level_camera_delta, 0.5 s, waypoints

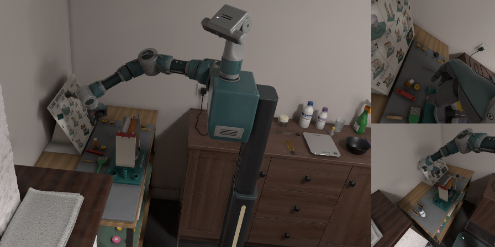R -342 983 1549, 0 100 1, 27 -1 96, 16, tips 15 25 124, 16 69 125, 6 43 74, -10 40 66, -21 39 60. Base. Camera 1194, 5 52 85, 99 -10 0

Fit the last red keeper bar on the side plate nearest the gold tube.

R500619500500500500499t500499500i500500500m500500500r500500500l500500500 B500500500
